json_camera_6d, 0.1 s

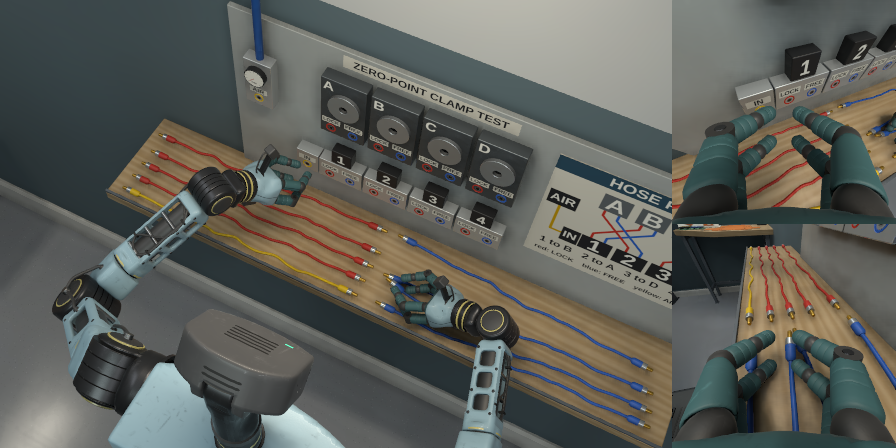R 137 134 1724, -73 -26 62, 61 -66 43, 17, tips 19 -17 131, 19 16 131, -19 16 130, -19 -16 131. L -78 -92 1699, 65 -16 74, 62 67 -41, 16, tips 19 16 131, 19 -16 131, -19 -16 131, -19 17 131. Base. Camera 1559, 2 -53 -85
{"right": {"position": [0.137, 0.134, 1.724], "rotation": [-0.300, -0.699, -0.649, 0.608, -0.665, 0.434], "gripper": 0.017, "thumb": [0.019, -0.017, 0.131], "index": [0.019, 0.016, 0.131], "middle": [-0.019, 0.016, 0.130], "ring": [-0.019, -0.016, 0.131]}, "left": {"position": [-0.078, -0.092, 1.699], "rotation": [0.435, -0.726, -0.533, 0.622, 0.670, -0.405], "gripper": 0.016, "thumb": [0.019, 0.016, 0.131], "index": [0.019, -0.016, 0.131], "middle": [-0.019, -0.016, 0.131], "ring": [-0.019, 0.017, 0.131]}, "base": [0.000, 0.000, 0.000]}

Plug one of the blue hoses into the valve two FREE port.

{"right": {"position": [0.137, 0.136, 1.727], "rotation": [-0.300, -0.699, -0.649, 0.608, -0.664, 0.435], "gripper": 0.016, "thumb": [0.019, -0.016, 0.132], "index": [0.019, 0.016, 0.131], "middle": [-0.019, 0.017, 0.131], "ring": [-0.019, -0.016, 0.131]}, "left": {"position": [-0.078, -0.093, 1.699], "rotation": [0.435, -0.726, -0.533, 0.622, 0.670, -0.405], "gripper": 0.017, "thumb": [0.019, 0.017, 0.132], "index": [0.019, -0.017, 0.131], "middle": [-0.019, -0.017, 0.131], "ring": [-0.019, 0.017, 0.131]}, "base": [0.000, 0.000, 0.000]}
